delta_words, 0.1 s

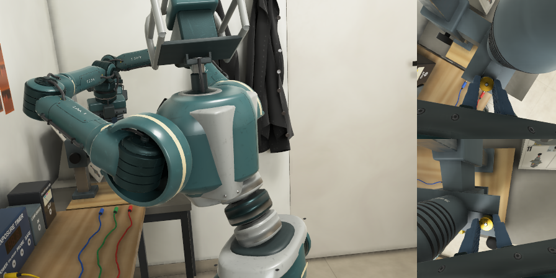R -353 311 1404, 2 97 -26, -34 25 91, 24. L -341 310 1245, -11 96 24, 93 1 37, 23. Base. Camera 562, -2 27 96, 100 7 0

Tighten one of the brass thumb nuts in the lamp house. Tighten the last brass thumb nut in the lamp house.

R right 0 cw 2 tipright 1 close 6 L down 1 near 1 tipnear 1 cw 2 tipleft 1 close 5 B500500500
